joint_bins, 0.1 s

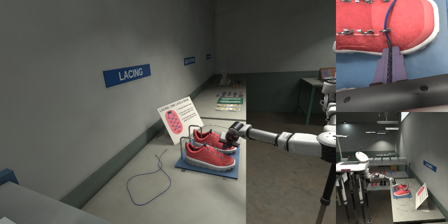R joints -76 80 99 108 82 52 -119, 745 46 72, 31 -53 -79, -95 -13 -28, 4. Torso joints 676. Base. Camera 659 1025 639, 40 -86 -32, -92 -39 -9

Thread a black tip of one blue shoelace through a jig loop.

127 128 128 128 127 127 128 43 128 128 128 128
